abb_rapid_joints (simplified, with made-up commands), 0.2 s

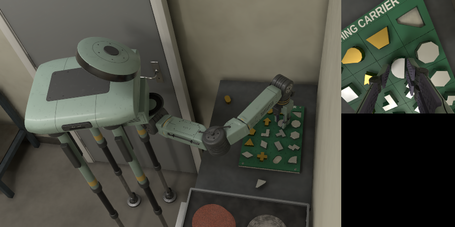R joints 45 103 -85 84 -78 96 -4, 792 -14 40, 0 0 -100, 70 -71 0, 34. Torso joints 599. Base. Camera 557 -1157 1578, -14 63 -76, 98 -2 -19
MoveAbsJ [44.9,102.6,-84.8,84.5,-77.8,96.2,-3.8], v10, fine, tool0;
g_MoveTo 34.0;
Set_torso [599.2];
Set_base [0.0,0.0,0.0];

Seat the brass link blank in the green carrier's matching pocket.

MoveAbsJ [44.9,104.1,-83.4,85.0,-76.4,97.5,-4.4], v150, fine, tool0;
Set_base [-0.1,-0.1,0.0];
